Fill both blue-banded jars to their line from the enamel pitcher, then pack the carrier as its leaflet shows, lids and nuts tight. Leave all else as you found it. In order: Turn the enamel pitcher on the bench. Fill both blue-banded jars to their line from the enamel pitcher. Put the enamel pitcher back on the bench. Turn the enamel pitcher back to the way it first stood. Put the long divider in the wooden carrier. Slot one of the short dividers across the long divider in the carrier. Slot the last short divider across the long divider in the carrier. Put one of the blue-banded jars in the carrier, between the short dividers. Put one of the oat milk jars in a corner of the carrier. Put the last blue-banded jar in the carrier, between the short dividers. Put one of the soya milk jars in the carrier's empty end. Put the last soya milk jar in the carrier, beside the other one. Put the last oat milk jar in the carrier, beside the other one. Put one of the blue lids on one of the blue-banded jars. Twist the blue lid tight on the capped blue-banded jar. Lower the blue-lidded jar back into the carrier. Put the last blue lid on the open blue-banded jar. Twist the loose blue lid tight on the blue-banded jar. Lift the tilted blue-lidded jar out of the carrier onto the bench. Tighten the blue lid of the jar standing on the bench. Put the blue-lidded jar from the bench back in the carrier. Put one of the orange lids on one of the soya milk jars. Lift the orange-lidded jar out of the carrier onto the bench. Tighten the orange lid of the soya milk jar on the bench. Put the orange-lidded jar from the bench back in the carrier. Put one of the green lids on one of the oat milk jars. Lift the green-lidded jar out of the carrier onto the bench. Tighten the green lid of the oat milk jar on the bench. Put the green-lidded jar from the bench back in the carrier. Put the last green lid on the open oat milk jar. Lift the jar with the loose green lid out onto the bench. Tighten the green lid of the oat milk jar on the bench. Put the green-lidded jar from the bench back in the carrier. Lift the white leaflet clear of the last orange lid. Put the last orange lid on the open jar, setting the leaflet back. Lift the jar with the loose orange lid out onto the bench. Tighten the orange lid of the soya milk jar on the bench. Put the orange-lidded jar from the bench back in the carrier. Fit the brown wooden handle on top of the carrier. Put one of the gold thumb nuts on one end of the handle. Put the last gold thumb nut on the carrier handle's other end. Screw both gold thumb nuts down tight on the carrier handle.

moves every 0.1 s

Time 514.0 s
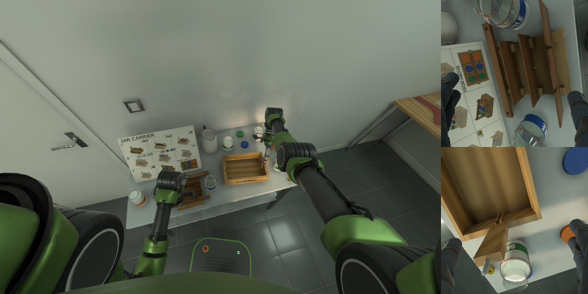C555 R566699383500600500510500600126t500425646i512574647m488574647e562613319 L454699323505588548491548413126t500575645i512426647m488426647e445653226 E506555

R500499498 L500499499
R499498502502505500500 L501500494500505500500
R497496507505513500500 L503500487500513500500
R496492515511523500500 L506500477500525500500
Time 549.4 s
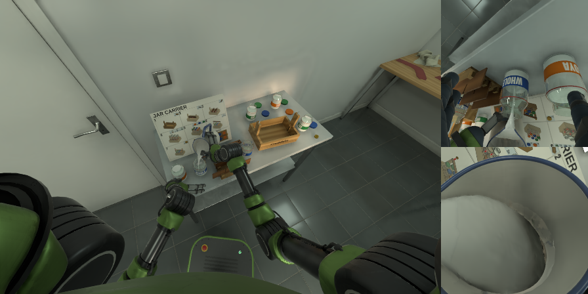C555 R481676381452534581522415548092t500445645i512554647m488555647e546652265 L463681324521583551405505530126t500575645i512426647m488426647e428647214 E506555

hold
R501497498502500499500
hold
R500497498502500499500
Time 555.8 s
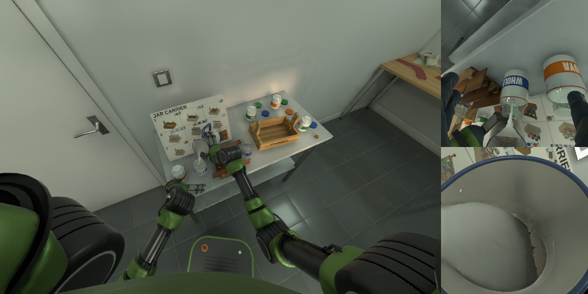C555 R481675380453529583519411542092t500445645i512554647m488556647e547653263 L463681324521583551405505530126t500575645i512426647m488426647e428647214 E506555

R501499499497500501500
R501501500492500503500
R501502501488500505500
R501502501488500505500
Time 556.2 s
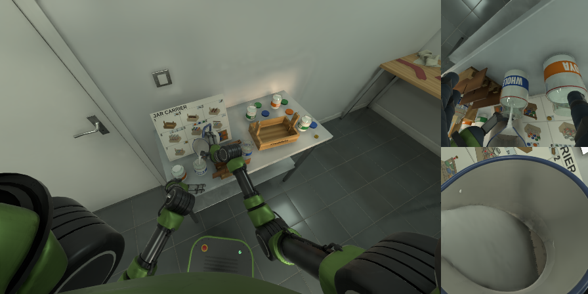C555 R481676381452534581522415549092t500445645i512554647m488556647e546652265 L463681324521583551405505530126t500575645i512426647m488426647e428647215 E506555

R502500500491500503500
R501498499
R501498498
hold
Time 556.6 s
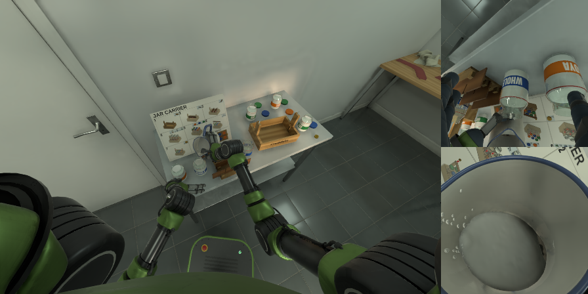C555 R482677381452540578524420556092t500445645i512554647m488556647e546651268 L463681324521583551405505530126t500575645i512426647m488426647e428646214 E506555

hold
hold
hold
R501498498
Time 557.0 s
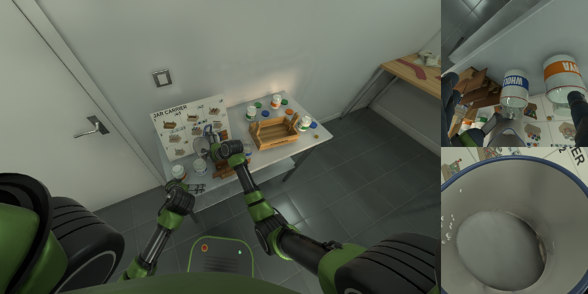C555 R482677381451540578524420556092t500445645i512554647m488556647e546651268 L463681324521583551405505530126t500575645i512426647m488426647e428647214 E506555

hold
R501498498
hold
hold
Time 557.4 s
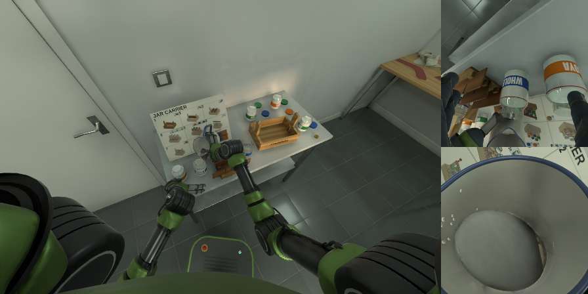C555 R482677381451540578524420556092t500445645i512554647m488556647e546651268 L463681324521583551405505530126t500575645i512426647m488426647e428647214 E506555

hold
hold
hold
hold
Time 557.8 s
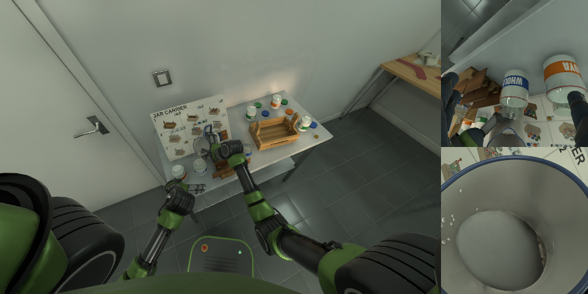C555 R482677381451540578524420556092t500445645i512554647m488556647e546651268 L463681324521583551405505530126t500575645i512426647m488426647e428647214 E506555

hold
hold
hold
hold
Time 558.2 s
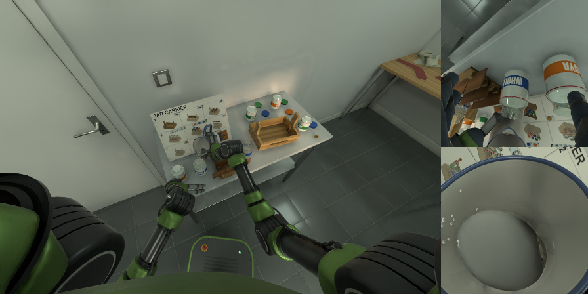C555 R482677381451540578524420556092t500445645i512554647m488556647e546651268 L463681324521583551405505530126t500575645i512426647m488426647e428647214 E506555

R501498499494500503500
R501497499487500506500
R501495500478500509500
R501492501474500510500
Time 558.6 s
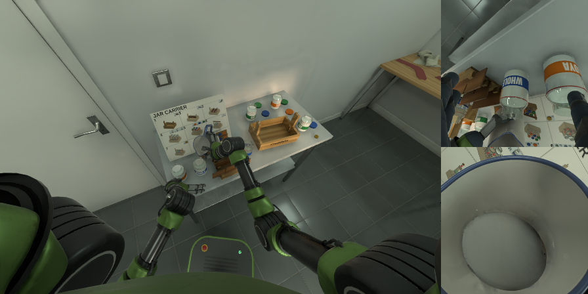C555 R482677381449547572528430565092t500445645i512554647m488556647e545650272 L463681324521583551405505530126t500575645i512426647m488426647e428647215 E506555

R502489501471500511500
R503486502470500511500
R503485503469499512500
R504485505470499512500 L501498500
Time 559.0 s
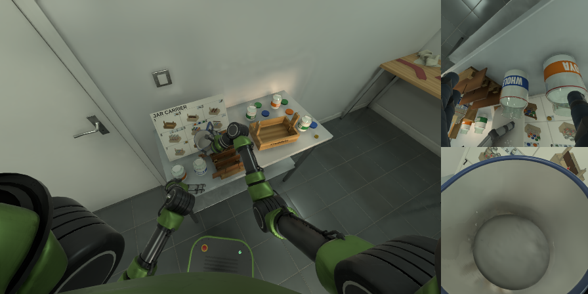C555 R482675381442562552535462585092t500445645i512554647m488556647e545644285 L463681324521583551405505530126t500575645i512426647m488426647e428646214 E506555

R505486506471500511500 L505493507501503502500
R509486505474502510500 L510488517503506505500
R524484504482510508500 L519486535505511506500
R541481504492518505500 L526488549507514506500
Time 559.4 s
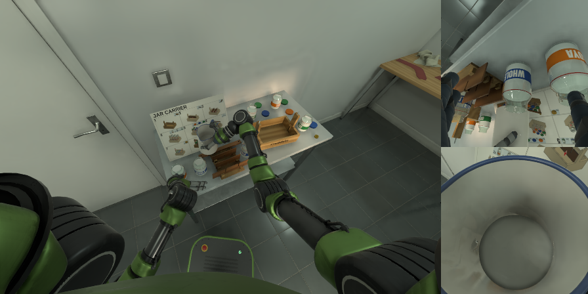C555 R485671383435568533541495591092t500445645i512554647m488556647e546637296 L466678329521583552407501536126t500575645i512426647m488426647e430649219 E506555

R555479503500525502500 L533494560505518503500
R561477502503527501500 L538500563502521500500
R562477501504528501500 L542505564499524497500
R561478501504527502500 L546508562497527495500
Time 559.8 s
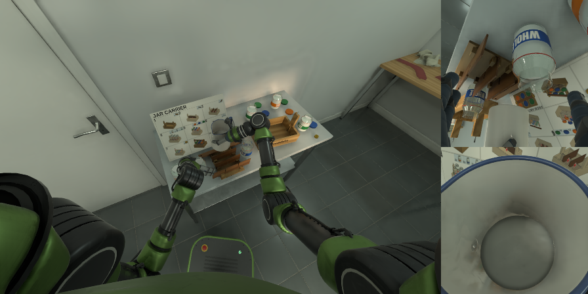C555 R504664385446567551566496575092t500445645i512554647m488556647e553644285 L478678351531582548418498557126t500575645i512426647m488426647e441655237 E506555

R561480501504528502500 L550508558496530495500
R561482500504528502500 L554506554495533496500
R562485498505529501500 L554504548496536499500
R562487496506529501500 L550502542497538500500
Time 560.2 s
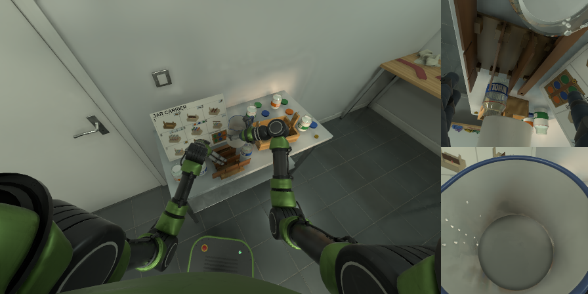C555 R525658386465563569587495548092t500445645i512554647m488556647e558650274 L496681370549582528445505583126t500575645i512426647m488426647e451656260 E506555

R563490494506529500500 L539501531499534501500
R562493492505530500500 L527500521500527501500
R561500489503531500500 L515499510501517501500
R558508487501532501500
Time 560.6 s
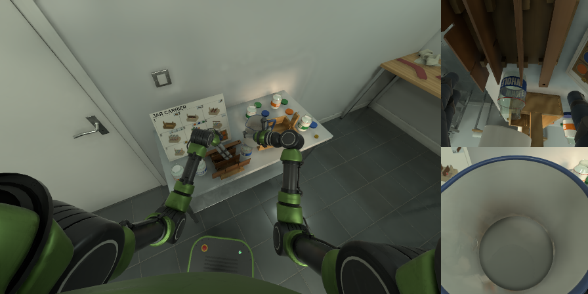C555 R547657384492559580599494515092t500445645i512554647m488556647e559653262 L507681378554584509476505597126t500575645i512426647m488426647e455652275 E506555

R552520486497531503500
R544530486493530504500
R532533488492525505500 L499500499
R520529491493519504500
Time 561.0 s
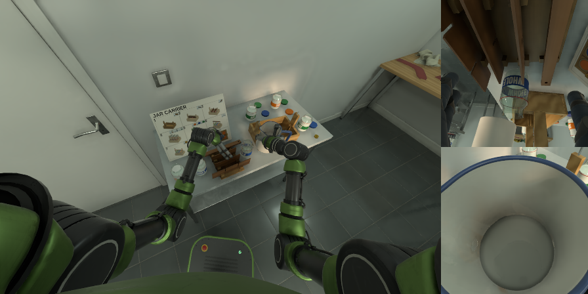C555 R565666381517564575598498480092t500445645i512554647m488556647e559655254 L507681379554584508478505598126t500575645i512426647m488426647e455652277 E506555

R509518494495511503500
R503508496
hold
hold
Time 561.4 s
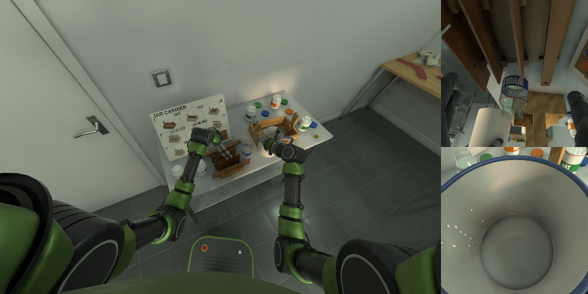C555 R567671379522568570596500470092t500445645i512554647m488556647e559655252 L507681379554584508478505597126t500575645i512426647m488426647e455652276 E506555

hold
hold
hold
R498497499
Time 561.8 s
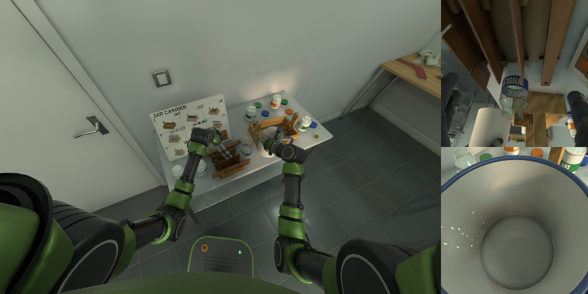C555 R567671379522568570596500471092t500445645i512554647m488556647e559655252 L507681379554584508478505597126t500575645i512426647m488426647e455652276 E506555

hold
hold
hold
R497498497498500492500
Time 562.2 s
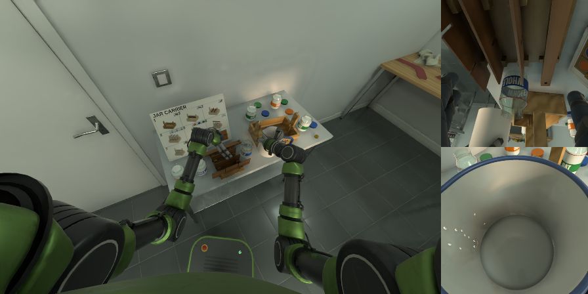C555 R567671379522568570596500471092t500445645i512554647m488556647e559655252 L507681379554584508478505597126t500575645i512426647m488426647e455652276 E506555

R495500497495501485500
R494502498494501479500
R493502499493500477500
R493504500494500477500
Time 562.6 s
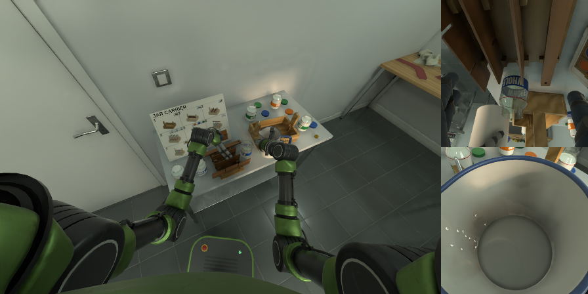C555 R566673379536566566593479471092t500445645i512554647m488556647e558655254 L507681379554584508478505597126t500575645i512426647m488426647e455652276 E506555

R493505500494500477500
R494506500494500478500
R494506500494500478500
R496506499493500478500
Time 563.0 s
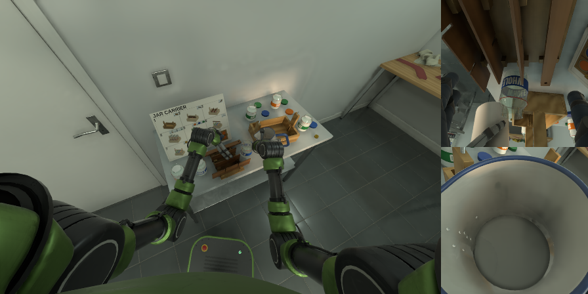C555 R565675380553559561584453473092t500445645i512554647m488556647e556655257 L507681379554584508478505597126t500575645i512426647m488426647e455652276 E506555

R497506498493500477500
R498504498494500477500
R498503498494500477500
R498498499494500477500
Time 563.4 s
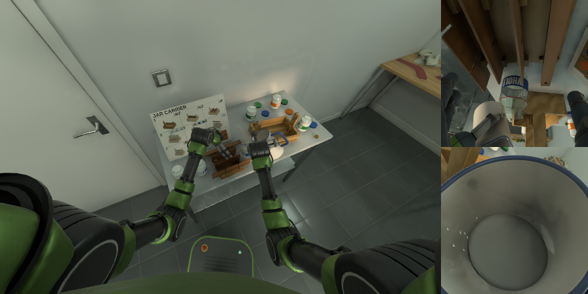C555 R564678379567547557568430478092t500445645i512554647m488556647e553654259 L507681379554584508478505597126t500575645i512426647m488426647e455652276 E506555

R498494499494500478500
R498493499495500482500
R498494499496500487500
R498495499497500491500
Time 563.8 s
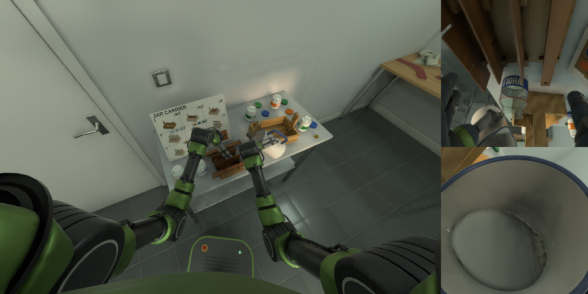C555 R564676380576535554551416483092t500445645i512554647m488556647e551653263 L507681379554584508478505597126t500575645i512426647m488426647e455652276 E506555

R499495498498500494500
R499496498499500495500
R499496498499500495500
R498496499499500495500
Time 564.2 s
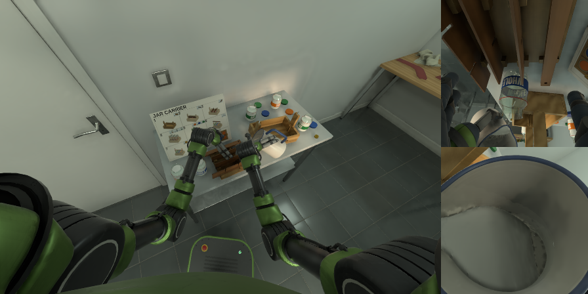C555 R564676380578531554545412484092t500445645i512554647m488556647e550653263 L507681379554584508478505597126t500575645i512426647m488426647e455652276 E506555

R498495499499500495500
R498495499499500495500
R499495499499500496500
R499496499499500497500
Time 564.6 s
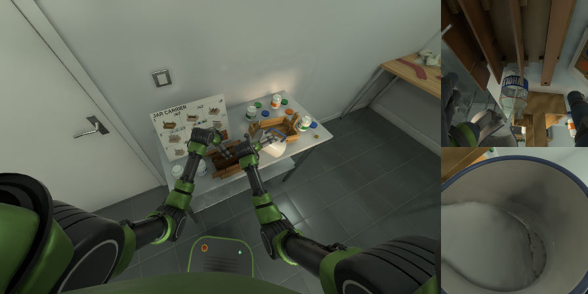C555 R564675380580527553541410485092t500445645i512554647m488556647e550653264 L507681379554584508478505597126t500575645i512426647m488426647e455652276 E506555

hold
R499497498499500498500
hold
R499497498500500498500
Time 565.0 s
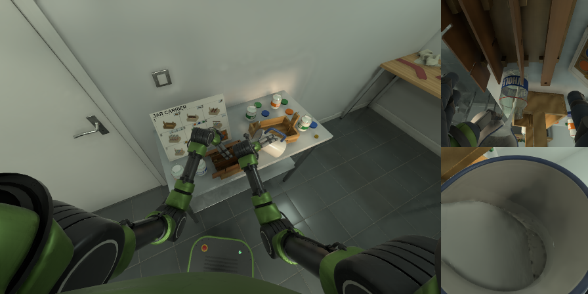C555 R563674380580527553539409486092t500445645i512554647m488556647e550652265 L507681379554584508478505597126t500575645i512426647m488426647e455652276 E506555

R500497499500500498500
R499497499500500498500
R499497499500500498500
R499497499500500498500
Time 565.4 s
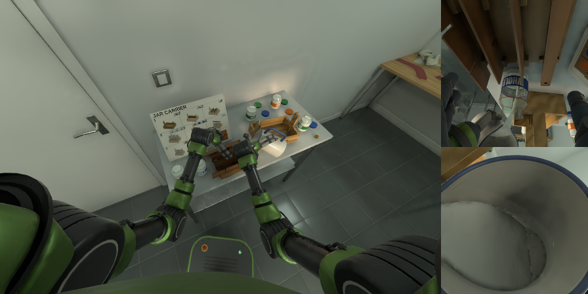C555 R563674380581525553538408486092t500445645i512554647m488556647e549652265 L507681379554584508478505597126t500575645i512426647m488426647e455652276 E506555

hold
hold
hold
hold
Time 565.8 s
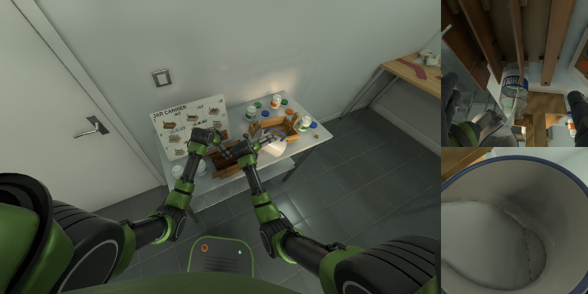C555 R563674380581525553537408486092t500445645i512554647m488556647e549652265 L507681379554584508478505597126t500575645i512426647m488426647e455652276 E506555

hold
R500497498
hold
hold
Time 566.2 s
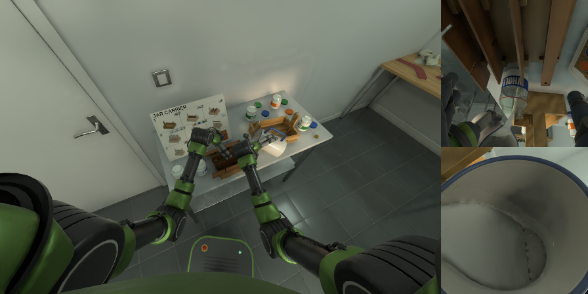C555 R563674380581525553537408486092t500445645i512554647m488556647e549652265 L507681379554584508478505597126t500575645i512426647m488426647e455652276 E506555

R500498498
hold
hold
hold
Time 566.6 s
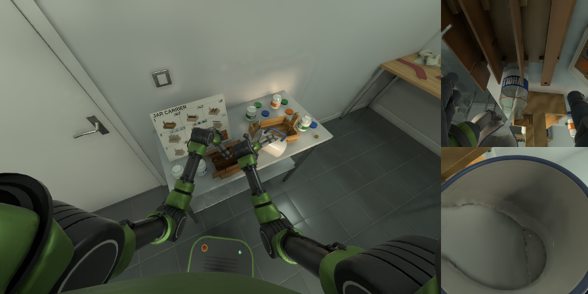C555 R564674380581525553537408486092t500445645i512554647m488556647e549652265 L507681379554584508478505597126t500575645i512426647m488426647e455652276 E506555

hold
hold
hold
R499497499499500499500
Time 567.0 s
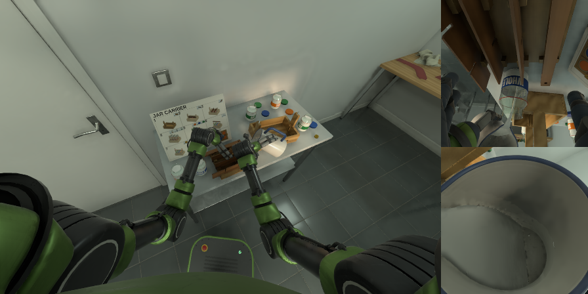C555 R564674380581525553537408486092t500445645i512554647m488556647e549652265 L507681379554584508478505597126t500575645i512426647m488426647e455652276 E506555

R499497499499500498500
hold
R499497498500500498500
R499497498500500498500
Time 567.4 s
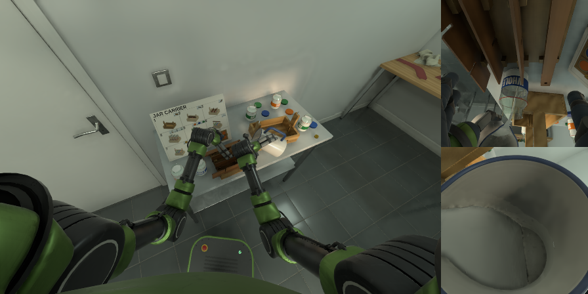C555 R563673380581524553536407487092t500445645i512554647m488556647e549652265 L507681379554584508478505597126t500575645i512426647m488426647e455652276 E506555

hold
R499498499500500498500
hold
R499497499499500498500
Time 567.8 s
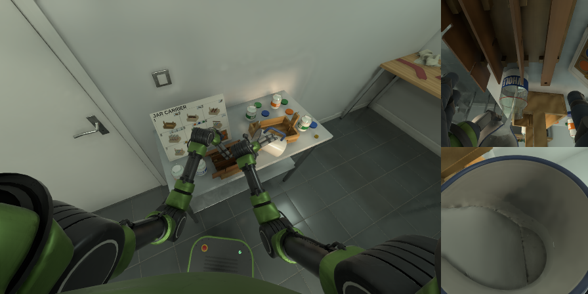C555 R563673380582523553534407487092t500445645i512554647m488556647e549652265 L507681379554584508478505597126t500575645i512426647m488426647e455652276 E506555

hold
R499497498499500498500
hold
R499497499500500498500
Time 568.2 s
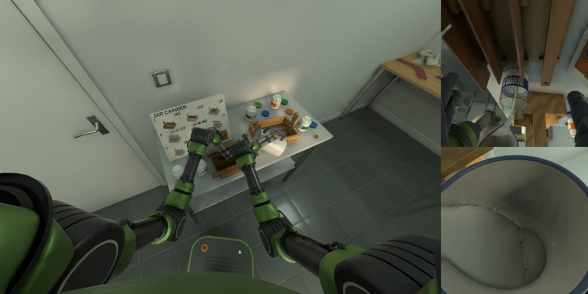C555 R563673380582522553533406488092t500445645i512554647m488556647e549652266 L507681379554584508478505597126t500575645i512426647m488426647e455652276 E506555

hold
R499497499500500498500
hold
R500497498500500498500
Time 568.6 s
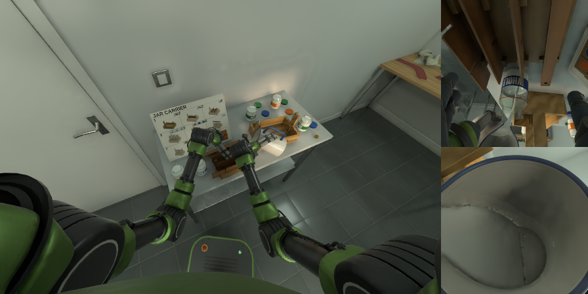C555 R563673380583521553531406488092t500445645i512554647m488556647e549652266 L507681379554584508478505597126t500575645i512426647m488426647e455652276 E506555

R500497499
R500497499499500498500
R499497499
R499497499499500498500
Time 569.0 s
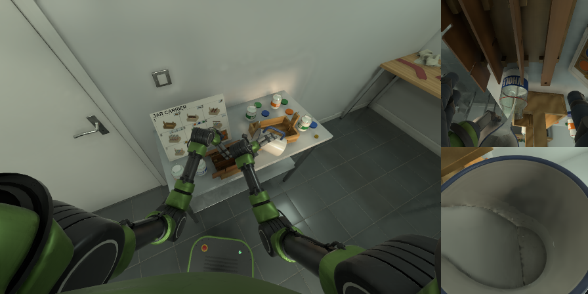C555 R563672380583520552530405489092t500445645i512554647m488556647e548652266 L507681379554584508478505597126t500575645i512426647m488426647e455652276 E506555

R499497499500500498500
hold
R499497498500500498500
hold
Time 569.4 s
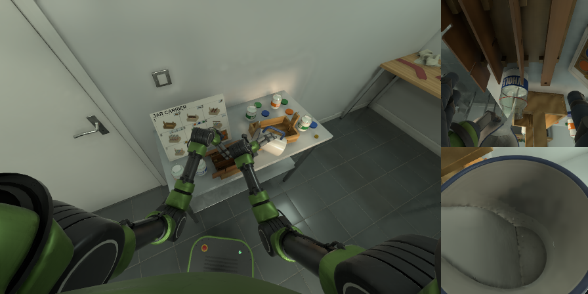C555 R563672380583519552528405489092t500445645i512554647m488556647e548652266 L507681379554584508478505597126t500575645i512426647m488426647e455652276 E506555

R499498498500500498500
R499498499
R499498499500500498500
R499497499499500498500
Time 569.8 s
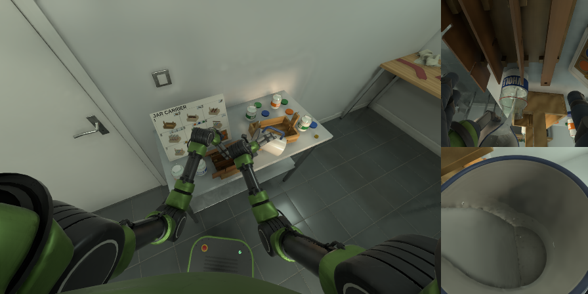C555 R563672380583517552527404489092t500445645i512554647m488556647e548652266 L507681379554584508478505597126t500575645i512426647m488426647e455652276 E506555

hold
hold
hold
hold
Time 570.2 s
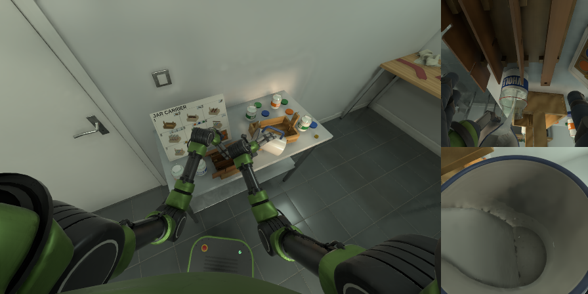C555 R562672380584517552526404490092t500445645i512554647m488556647e548652267 L507681379554584508478505597126t500575645i512426647m488426647e455652276 E506555

hold
R500498499
hold
hold
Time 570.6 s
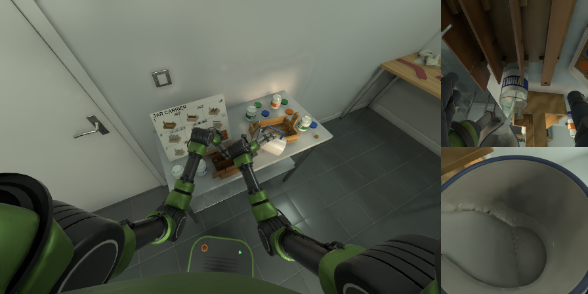C555 R563672380584517552526404490092t500445645i512554647m488556647e548652267 L507681379554584508478505597126t500575645i512426647m488426647e455652276 E506555

hold
hold
hold
hold
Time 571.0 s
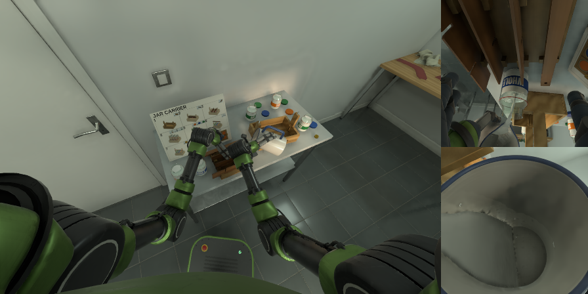C555 R563672380584517552526404490092t500445645i512554647m488556647e548652267 L507681379554584508478505597126t500575645i512426647m488426647e455652276 E506555

R500498499500500499500
hold
hold
R501500498501500504500
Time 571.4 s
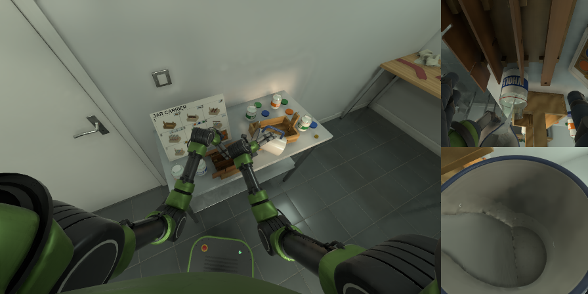C555 R563672380584517552525404490092t500445645i512554647m488556647e548652267 L507681379554584508478505597126t500575645i512426647m488426647e455652276 E506555

R502502497503500508500
R503505497504500512500
R503505497504500513500
R502503498
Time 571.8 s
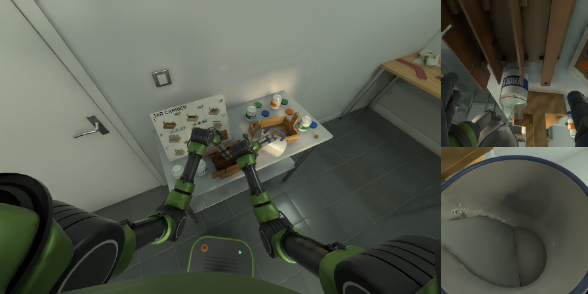C555 R563674380581525553537408487092t500445645i512554647m488556647e549652265 L507681379554584508478505597126t500575645i512426647m488426647e455652276 E506555

hold
hold
R500498499500500500500
hold
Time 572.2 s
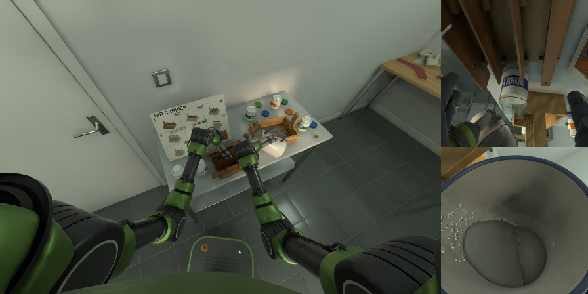C555 R564674380580527553540410486092t500445645i512554647m488556647e550653264 L507681379554584508478505597126t500575645i512426647m488426647e455652276 E506555

hold
hold
hold
hold
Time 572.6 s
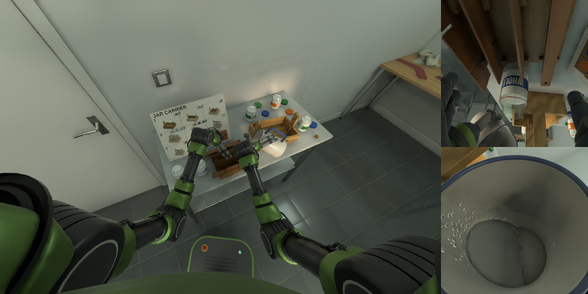C555 R564674380580528553540410486092t500445645i512554647m488556647e550653264 L507681379554584508478505597126t500575645i512426647m488426647e455652276 E506555

hold
hold
hold
hold
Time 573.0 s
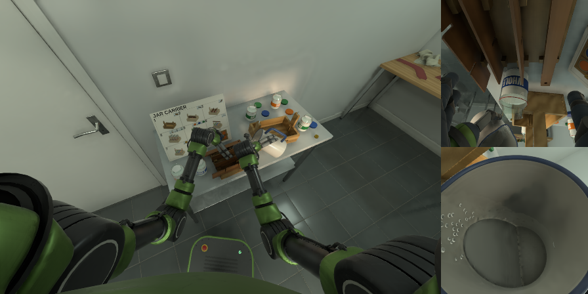C555 R564674380580528553540410486092t500445645i512554647m488556647e550653264 L507681379554584508478505597126t500575645i512426647m488426647e455652276 E506555

hold
hold
hold
hold
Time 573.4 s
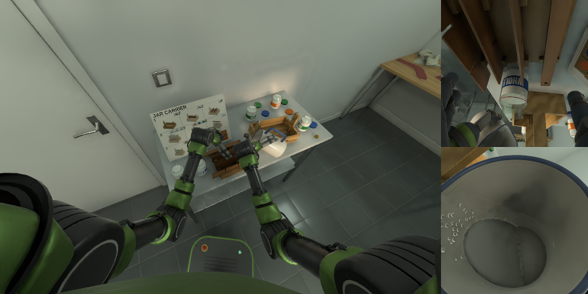C555 R564674380580528553540410486092t500445645i512554647m488556647e550653264 L507681379554584508478505597126t500575645i512426647m488426647e455652276 E506555

hold
hold
hold
R500498498500500499500
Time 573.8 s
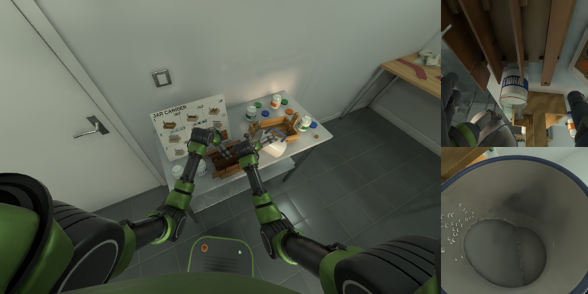C555 R564674380580528553540410486092t500445645i512554647m488556647e550653264 L507681379554584508478505597126t500575645i512426647m488426647e455652276 E506555

R499496499499500495500
R498494499498500491500
R496493500497500489500
R496493499498500490500
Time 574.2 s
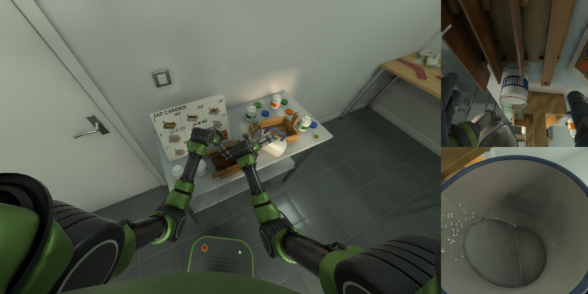C555 R563673380582522553533407488092t500445645i512554647m488556647e549652266 L507681379554584508478505597126t500575645i512426647m488426647e455652276 E506555

R496494499498500491500
R497494499498500492500
R498494499498500493500
R499495499498500495500
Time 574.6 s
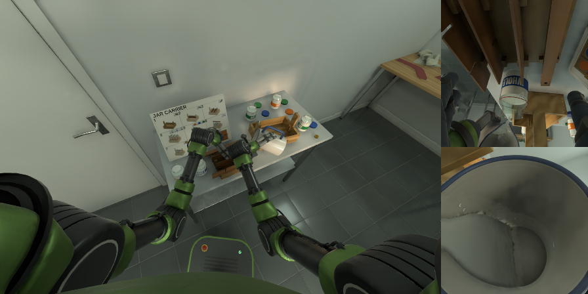C555 R562672380584516552524403490092t500445645i512554647m488556647e548652267 L507681379554584508478505597126t500575645i512426647m488426647e455652276 E506555

R499497499499500497500
hold
hold
hold
